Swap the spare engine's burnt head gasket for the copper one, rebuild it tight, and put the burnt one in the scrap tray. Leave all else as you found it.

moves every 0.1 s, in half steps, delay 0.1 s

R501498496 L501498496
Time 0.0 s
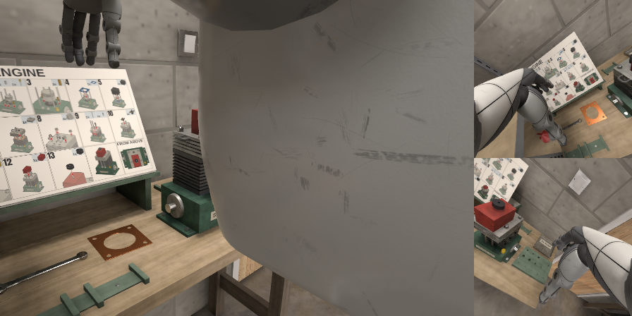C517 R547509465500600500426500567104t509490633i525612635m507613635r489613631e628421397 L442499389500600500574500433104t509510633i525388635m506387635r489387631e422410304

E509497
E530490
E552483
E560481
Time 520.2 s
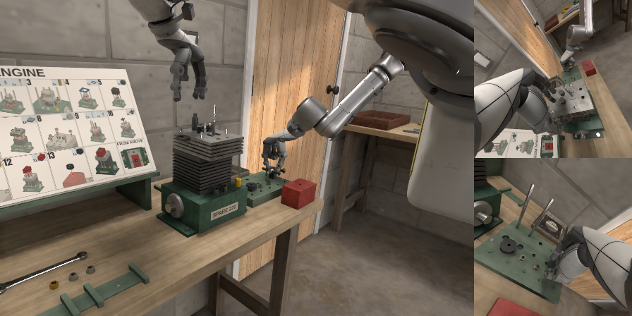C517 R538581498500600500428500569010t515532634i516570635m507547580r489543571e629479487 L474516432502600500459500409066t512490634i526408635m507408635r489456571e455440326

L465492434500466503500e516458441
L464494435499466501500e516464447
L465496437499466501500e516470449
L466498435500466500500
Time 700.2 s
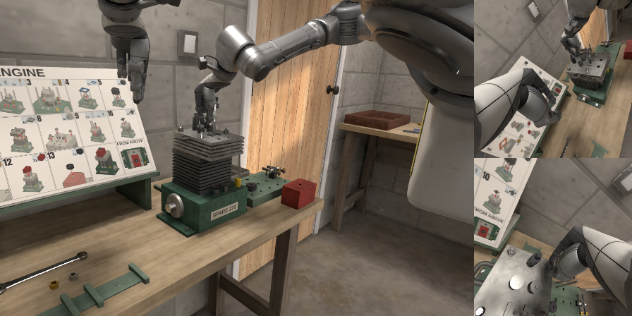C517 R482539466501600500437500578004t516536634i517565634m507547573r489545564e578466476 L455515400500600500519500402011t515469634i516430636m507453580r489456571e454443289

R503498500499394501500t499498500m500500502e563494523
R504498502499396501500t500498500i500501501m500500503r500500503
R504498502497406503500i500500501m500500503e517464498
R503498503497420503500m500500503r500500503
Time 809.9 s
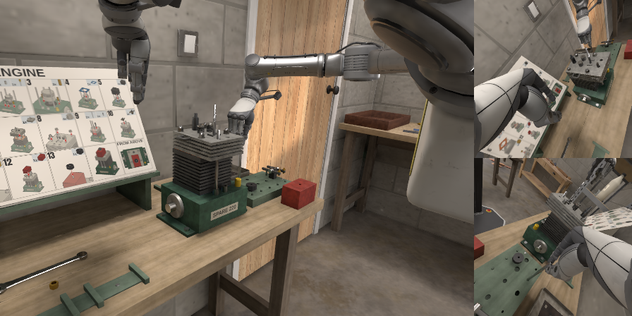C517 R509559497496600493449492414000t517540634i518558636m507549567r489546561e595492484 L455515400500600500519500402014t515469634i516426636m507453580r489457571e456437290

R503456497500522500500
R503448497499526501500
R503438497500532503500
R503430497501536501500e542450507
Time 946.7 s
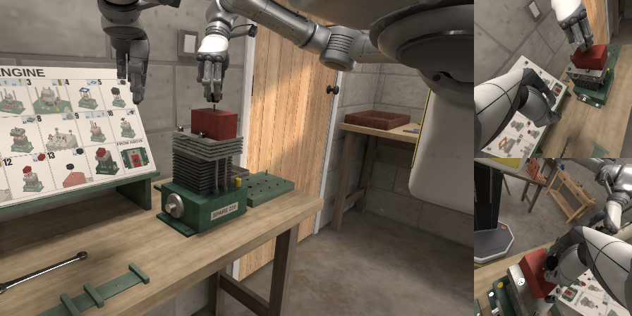C517 R489518443500600500481500402028t515527634i526571635m506572635r489547560e576483477 L455515400500600500519500402011t515469634i517430636m507453580r489456571e447461286

R503506500t500514497
R503504500t500514497
R503504500t500514497m500495498
Rt500514496
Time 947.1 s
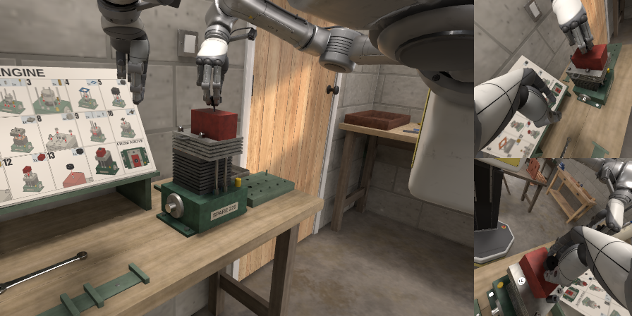C517 R489519443500600500481500402028t515527634i526571635m506572635r489547560e575485476 L455515400500600500519500402011t515469634i517430636m507453580r489456571e447461286

Rt500514496
Rt500514496
Rt500513497
Rt500513497
Rt500514497
Rt500514497
R503502500t500514497
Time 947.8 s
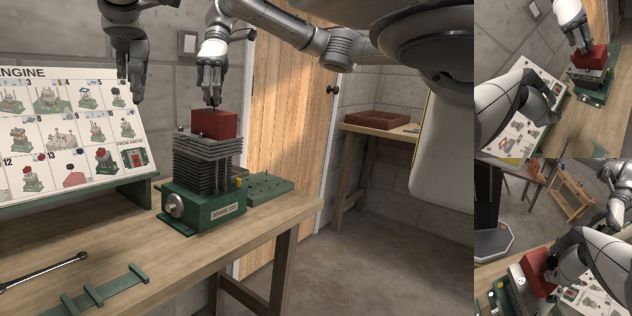C517 R489520443500600500481500402028t515527634i526571635m506572635r489547560e575485476 L455515400500600500519500402011t515469634i517430636m507453580r489456571e447461286

R506506500t500514497
R506508500t500514497
R504506502500504500500t500514497
R504504502500524500500t500513497
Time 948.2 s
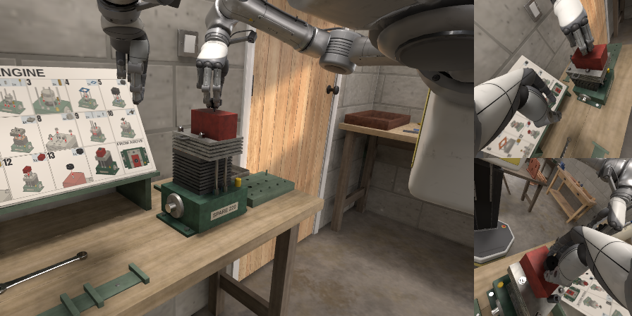C517 R489521443500600500481500402028t515527634i526571635m506572635r489547560e576486477 L455515400501600500520500402011t515469634i517430636m507453580r489456571e447461286

R506500500500548500500t500511497m500496499
R506498500499560501500t500512497m500495499
R506498500499562501500t500513497i498491498
R506498500499562501500t500513497m500494498e548492518
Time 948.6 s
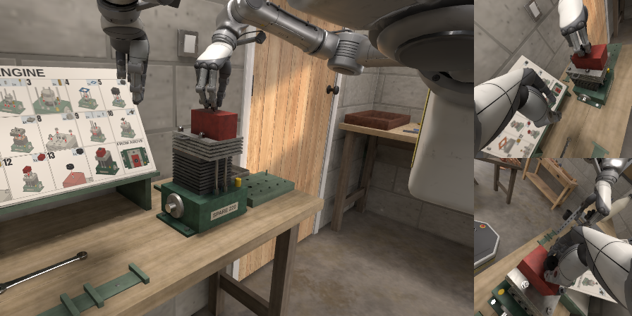C517 R489521443500600500449500414028t515528634i526571636m506573635r489547560e583486480 L455515400501600500519500402011t515469634i517430636m507453580r489456571e447461286

R506500500500562500500t500513497
R506500500500562500500t500513497
R506500500500562503500t499513497
R506498500500562503500t499512497i499490497
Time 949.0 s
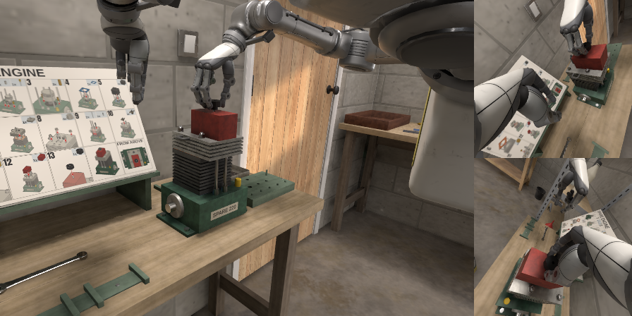C517 R489522443501600500417501445028t515528634i526571636m507573635r489547560e591484483 L455515400501600500520500402011t515469634i517430636m507453580r489456571e447461286

R506498500500564500500t499512497
R506498500500564500500t499512497
R506498500501562501500t499512497
R504500499501562501500t499512497
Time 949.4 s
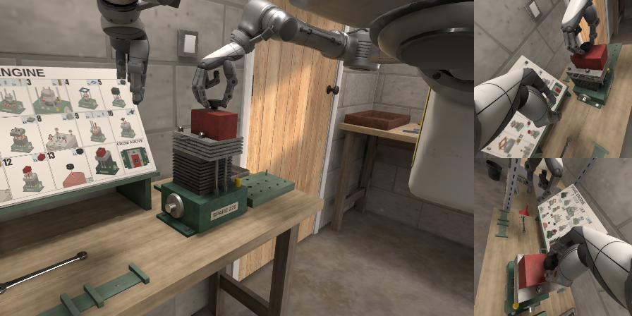C517 R489521443500600500401500487028t515528634i526571636m507573635r489547560e595484484 L455515400501600500519500402011t515469634i517430636m507453580r489456571e447461286

R504500499500562500500t499512497
R506498500500562500500t499512497
R506498500500562500500t499512497
R504498499501562499500t499512497
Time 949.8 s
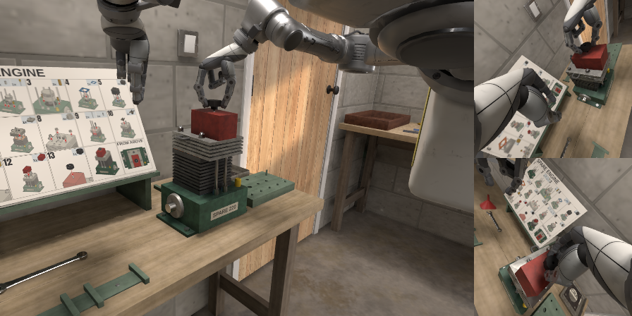C517 R489521443499600499405500532028t515528634i526572636m507573635r489547560e591486483 L455515400501600500519500402011t515469634i517430636m507453580r489456571e447461287

R504500499501562499500t499512497
R504500499501562499500t499512497e447492479
R504498499501562499500t499512497
R504498499501562499500t499512497e447462476
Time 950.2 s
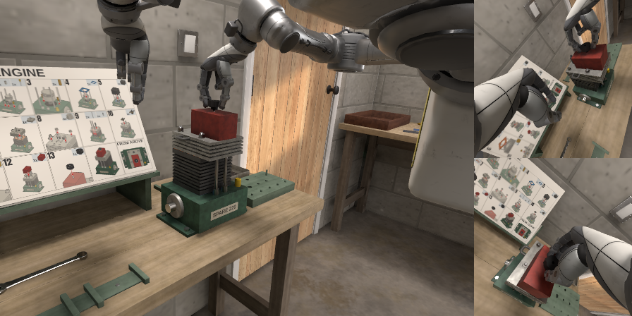C517 R489522443499600499428500570028t515528634i526571636m507573635r489547560e581486479 L455515400500600500519500402011t515469634i517430636m507453580r489456571e447461287

R504498499501558499500t499509498i498493498m500495498e455436479
R506496500501534499500t500503499i499497499m500498499e476438487
R506496500501500499500t500499500i500501500m500501500
R506496500500452500500e542484521
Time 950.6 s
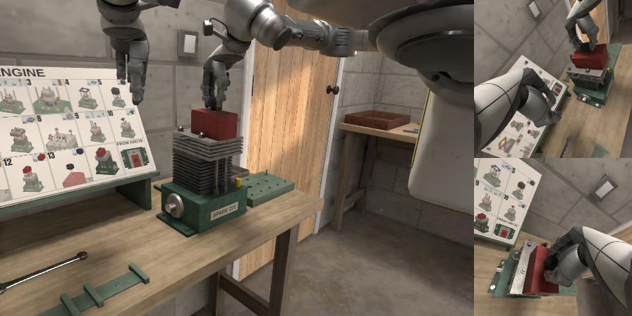C517 R489522443500600500453500589029t515527634i526572636m507574635r489547560e573476475 L455515400501600500519500402011t515469634i517430636m507453580r489456571e447461287

R506496500500412500500t500499500m500501500
R507498502500392500500i500501500m500501500
R504498502499386501500t500497500i500502500m500503500
R501498499499386501500t499495500i500506499m500505500r500499503
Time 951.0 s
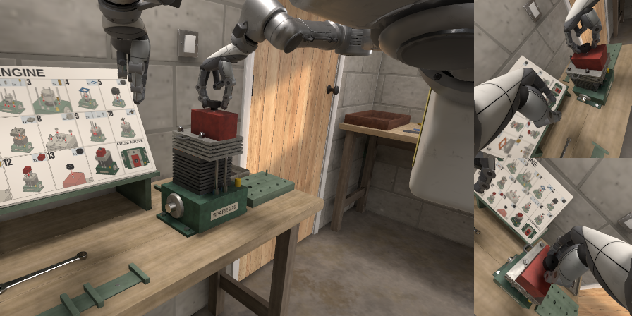C517 R490522444501600500411501545033t515526634i527576636m507575636r489547560e585474481 L455515400500600500519500402011t515469634i517430636m507453580r489456571e447461287

R503498500499386501500t499496500i499506499r500497507
R503496500497392503500i499503500r500497507
R501494501497396503500r500498506
R500496503499396501500r500499504
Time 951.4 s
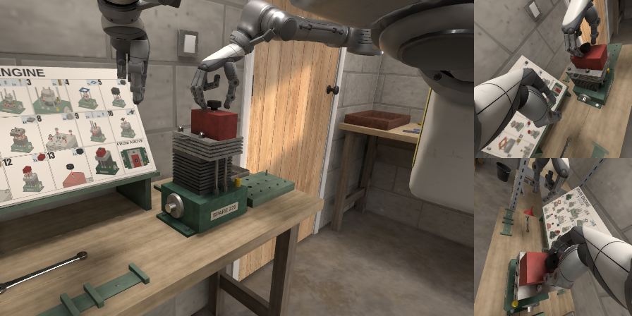C517 R490522444501600501409501458042t514522634i526581636m507580636r489544568e595473484 L455515400500600500520500402011t515469634i517430636m507453580r489456571e447461286

R500496500499394501500i500499500r500500503
R500496497497390500500
R502496496497388500500i500499500m500499500
R502496496497422500500t501504500i500495500m500495500
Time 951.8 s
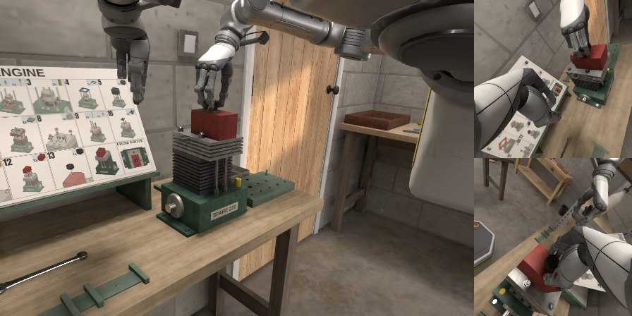C517 R490522444500600501456501410042t514522634i526580636m507580636r489543571e586477481 L455515400500600500520500402011t515469634i517430636m507453580r489456571e447461287

R502496496i500494500m500495500
Rt501504500i500494500m500495500
R504498499500496500500t501503501i500494500m500495500
R503498500500498500500t500503501i500494500m500499500
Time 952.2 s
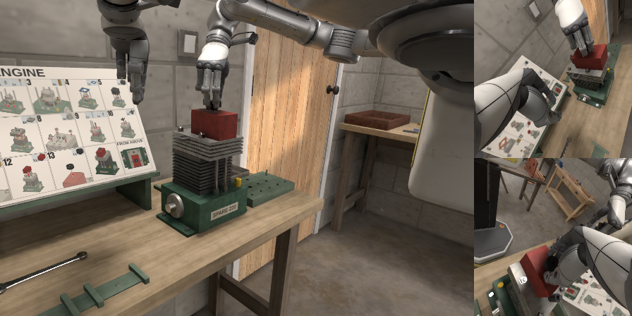C517 R490522443499600500479500402032t515526634i526573636m507575636r489544571e578479478 L455515400500600500519500402011t515469634i517430636m507453580r489456571e447461286

R503498500499504499500t501504500i500499499e496494498
R504498502500538500500t500505499i499497499m500496499e528490515
R504500502500580500500t501509498i499495499m500493498r500500497
R506498500500604500500t501511497i499492498m500493498
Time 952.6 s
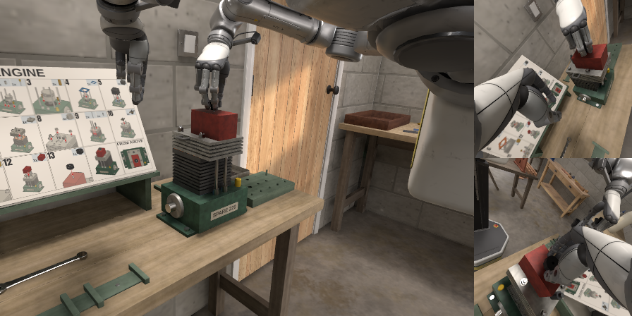C517 R489522443500600500462500407029t515528635i526572636m507574636r489544571e580478479 L454515400501600500519500402011t515469634i517430636m507453580r489456571e447461287

R504500502501608501500t501512497i499491498r500500497e573462522
R504498502500606503500t501513496i498490497m500492497r500500497
R506498500500602503500t501513497r500500497e532490508
R506498500500604503500t501512497r500500497
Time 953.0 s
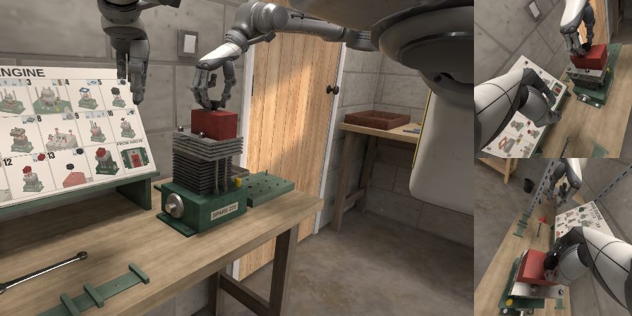C517 R489522443501600500408501460027t515529634i526572636m507573636r489544566e594471483 L455515400501600501520500402011t515469634i517430636m507453580r489456571e447462286

R506498500500608503500t501512497r500501497
R504498499500612503500t501512497r500501497
R503498500501614501500t501512497r500501497
R504498502501614499500t500512497r500501498
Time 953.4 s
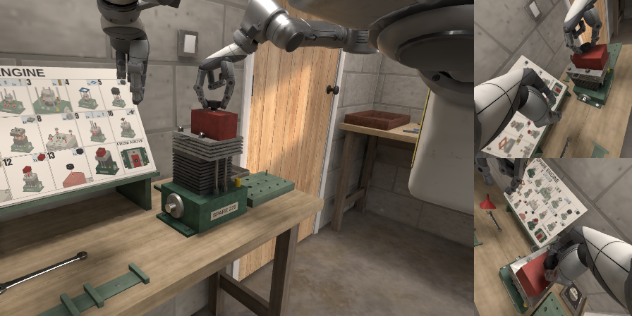C517 R489522443500600499407500537027t515529634i526572636m507573636r489545562e592473483 L455515400501600500520500402011t515469634i517430636m507453580r489456571e447461286

R504498502501612499500t500512497e406492459
R506498500504590499500t500507499i499495499m500496499e422476461
R506496500504544499500t500501500i500499500m500499500r500499501
R507498502501488499500t500500499i500501500m500501500
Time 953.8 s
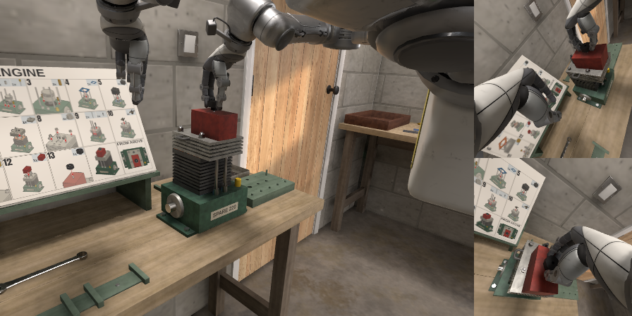C517 R489522443499600499452500588028t515528634i527572636m507573636r489545561e575471476 L454515400501600500519500402011t515469634i517430636m507453580r489456571e447461287

R507498502501436499500t500500499
R506498500500402500500t500499500i500501500m500501500e578508536
R504498502500388500500i500501500m500501500
R503498500499386501500t499496501i500504500m500505500
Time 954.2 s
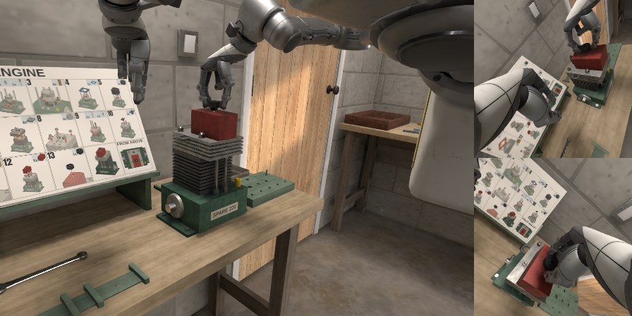C517 R490522444501600500417501555032t515527634i527575636m507575636r489544562e583471480 L455515400500600500519500402011t515469634i517430636m507453580r489456571e447461287

R501498499499386501500t499495500i499505499m500505500r500499504
R503496500498388504500r500499506e539486510
R503496503497394503500i499502500r500499506
R500496503499400501500i499500500r500500505
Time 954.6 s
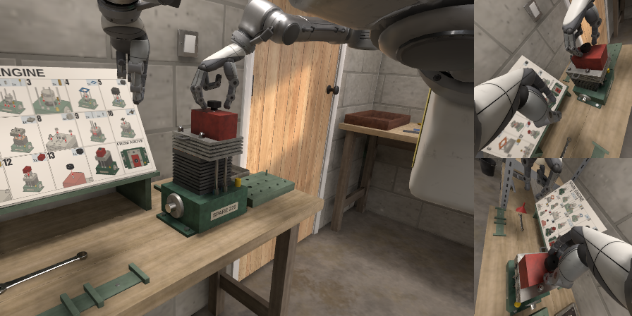C517 R490522443501600501403501478042t514522634i526580635m507580636r489543567e595470484 L455515400500600500520500402011t515469634i517430636m507453580r489456571e447461286

R500496500499398501500i500499500
R500496497499394501500
R500496497497390500500r500500501
R502498496497394500500
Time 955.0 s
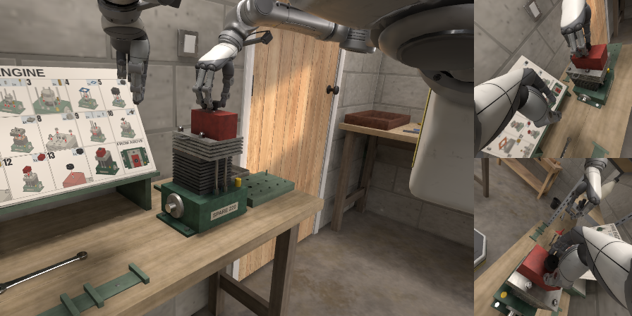C517 R490522444500600501444501417042t514522634i526580635m507580636r489543571e589472482 L455515400500600500520500402011t515469634i517430636m507453580r489456571e447461287

R502496496497432500500
R503496497499472499500
hold
R504498499500500500500
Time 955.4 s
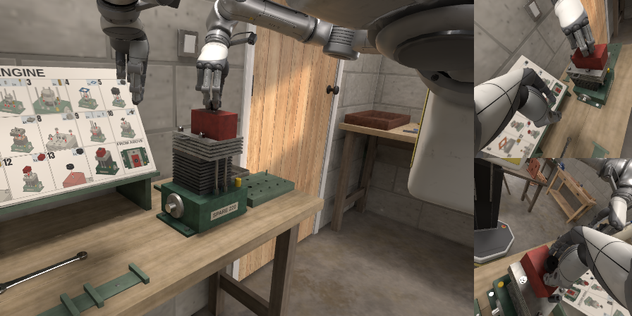C517 R490522443500600500482500402042t514522634i526580635m507580636r489543571e578477477 L455515400500600500519500402011t515469634i517430636m507453580r489456571e447461287

hold
hold
hold
hold
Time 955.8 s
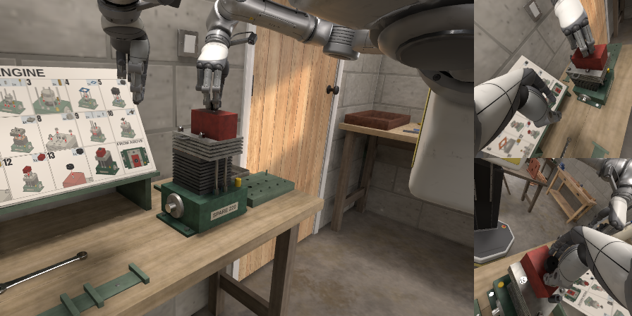C517 R489522443500600500481500402042t514522634i526580635m507580636r489543571e577477477 L455515400500600500520500402011t515469634i517430636m507453580r489456571e447461286

R503498500500504500500t500503500i500497500m500496499
R503498500500506500500t501504500i500495500m500494499
R503498500500502500500t501504500
R504498499500496500500t501504500i500495500m500496500
R504498499500498500500i500495500m500496500
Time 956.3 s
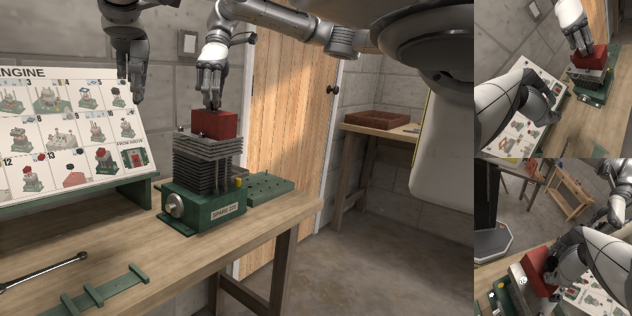C517 R489522443500600500479500402034t514525634i526575635m507575635r489543571e578477478 L455515400500600500519500402011t515469634i517430636m507453580r489456571e447461286

R503498500500512500500t500500501i500495500m500501500
R504500502501550501500t500502500i500499500m500499500e539486518
R504500502501588501500t501507498i499498499m500497499r500500499
R506498503501604501500t501512497i499496499m500495499r500500497
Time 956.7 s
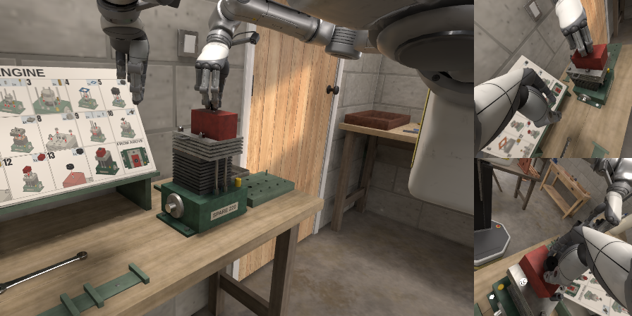C517 R489522443501600500466501406031t514526635i526572636m507574635r489543571e581475479 L455515400501600500519500402011t515469634i517430636m507453580r489456571e447461286

R504496502500606503500t501512497i499494498m500493498
R503496500500602503500t501511497i499492498m500492497r500500497
R504496499498598504500t500511497r500500497e527498508
R504496499498600504500t500511497r500500497e505528506
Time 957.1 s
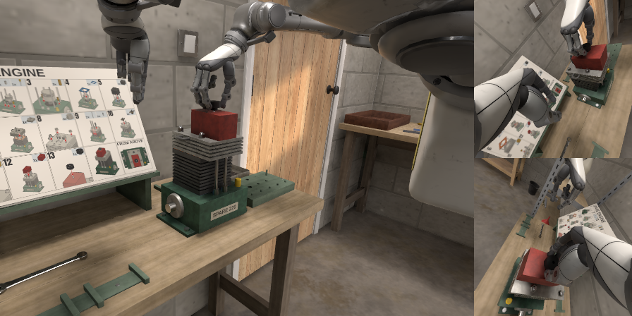C517 R490522443502600501411502455028t515529634i526573635m507574635r489543568e594467483 L455515400500600501520500402011t515469634i517430636m507453580r489456571e448462286

R503496500500608503500t500511497r500500497
R503496500501612501500t500511497m499492497r500501497
R503496500501614501500t500511497r500501497
R503496500501614501500t500511497e417490468
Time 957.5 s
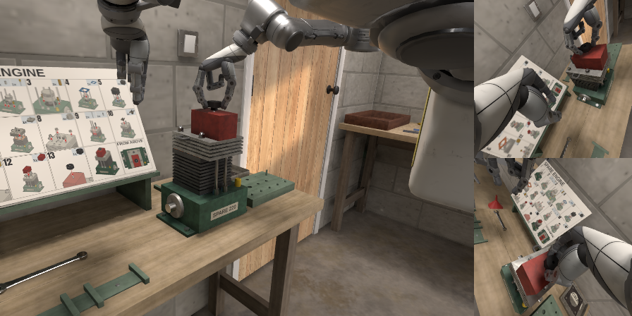C517 R489522443501600499404501529028t515529633i526573635m507574635r489544564e591471483 L455515400501600500520500402011t515469634i517430636m507453580r489456571e447461286

R504496502503612500500t500511497r500501498e405472455
R504494502504586499500t500506499i499497499m500496499r500501500
Rt500501500i500501500m500501500r500500501
R507496502501482499500t500501500
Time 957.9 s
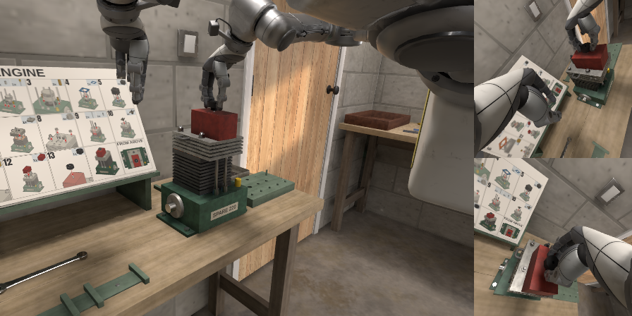C517 R489522443499600499451500587029t515528634i526572635m507574635r489545561e575468475 L454515400501600500519500402011t515469634i517430636m507453580r489456571e447461287

R507496502501430499500t500500499i500501500m500501500
R507498502500398500500i500501500m500501500e582506538
R503498500500386500500t500499500i500501500m500502500
R501498499499384501500t499496501i500503500m500504500
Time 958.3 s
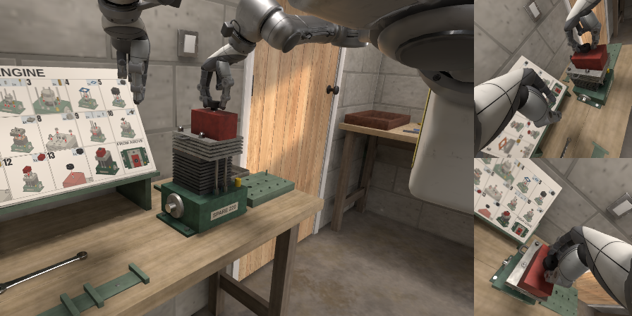C517 R490522444501600500422501562032t515527633i526576636m507575635r489545563e584469480 L455515400500600500519500402011t515469634i517430636m507453580r489456571e447461287

R501498499497384503500
R503496500497390503500t500498500r500499501
R503496503498396504500t500498500i500502500r500499505
R501494501498400504500i499501500r500499506
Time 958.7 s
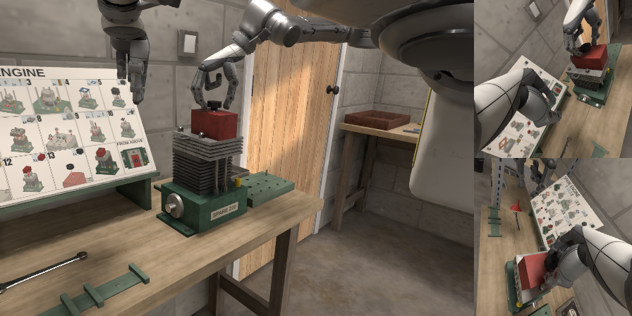C517 R490522443502600501401502485039t514524634i526579636m507579635r489544563e595468483 L455515400500600500520500402011t515469634i517430636m507453580r489456571e447461286

R500496500499400501500r500500506
R500496497497396500500t500499500
R500496497497392500500r500500502
R500496497497396500500t500501500i500498500m500499500r500500501e409534465
